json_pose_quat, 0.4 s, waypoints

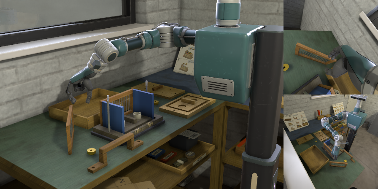R 578 132 1015, 2 -1 -100, 88 47 2, 39, tips 15 20 124, 24 74 125, 6 74 125, -10 41 63, -22 40 58. Base. Camera -316 1100 1486, 50 -80 -33, -85 -53 -1
{"arm": {"position": [0.578, 0.132, 1.015], "rotation": [0.012, 0.514, 0.857, 0.004], "gripper": 0.039, "thumb": [0.015, 0.020, 0.124], "index": [0.024, 0.074, 0.125], "middle": [0.006, 0.074, 0.125], "ring": [-0.010, 0.041, 0.063], "little": [-0.022, 0.040, 0.058]}, "base": [0.000, 0.000, 0.000]}

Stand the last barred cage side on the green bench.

{"arm": {"position": [0.538, -0.005, 1.039], "rotation": [0.010, 0.696, 0.718, 0.003], "index": [0.023, 0.074, 0.125], "ring": [-0.010, 0.041, 0.066], "little": [-0.021, 0.039, 0.059]}}
